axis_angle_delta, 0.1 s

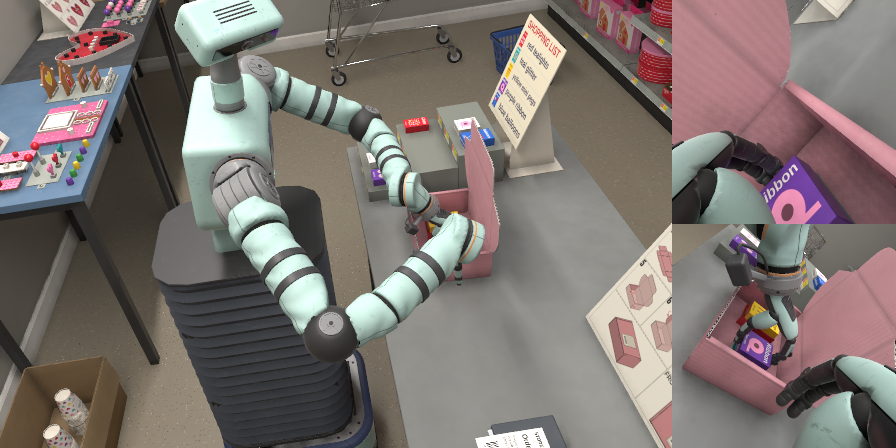R 450 -257 937, 1 3 -100, 39 92 3, 54, tips 12 6 105, 18 72 106, 3 72 106. L 471 -85 842, 1 0 -100, -100 6 -1, 54, tips 13 -6 104, 17 -73 105, 3 -73 105. Base. Camera 211 -1153 1832, 0 78 -63, 99 -10 -12

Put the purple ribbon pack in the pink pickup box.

right position: 0.0 0.0 0.0; gripper: 5.4; thumb: 0.0 0.1 0.0; index: 0.0 0.0 0.0; middle: 0.0 0.0 0.0
left position: 0.1 0.1 -0.1; gripper: 4.0; thumb: 0.0 -0.8 0.0; index: 0.0 0.5 0.0; middle: 0.0 0.3 0.0
base: 0.0 0.0 0.0
